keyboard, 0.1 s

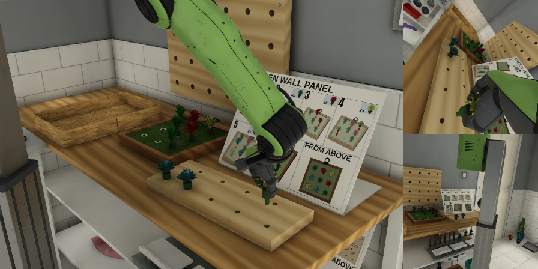R 120 429 777, 23 96 18, -30 -11 95, 24, tips 15 30 123, 21 73 125, 4 65 125, -13 65 121. Base. Camera 549, -1 36 93, 100 4 0

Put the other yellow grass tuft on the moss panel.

> a5 r9 w8 q4 x15
